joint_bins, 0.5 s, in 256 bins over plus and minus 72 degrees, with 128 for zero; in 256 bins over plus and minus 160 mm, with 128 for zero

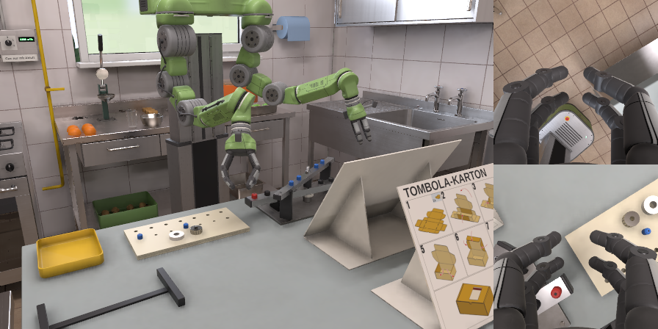R joints 3 -18 64 65 129 105 -86, 566 -299 136, 37 -33 -87, -68 -74 -1, 33, tips 18 -24 147, 18 25 146, -18 24 146, -18 -24 147. L joints 23 -24 77 57 137 111 -105, 500 408 139, 24 24 -94, 71 -70 1, 17, tips 18 16 146, 18 -17 147, -18 -16 147, -18 17 147. Torso joints 847. Base. Camera 1433 -992 554, -73 61 -31, 64 77 -1

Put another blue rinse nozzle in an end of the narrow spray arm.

154 121 120 134 146 109 116 67 128 128 128 128 128 128 128 128 128 128 128 128 128 128 128 128 128 128 128 34 128 128 128 128 128 128 128 128 128 128 128 128 128 128 128 128
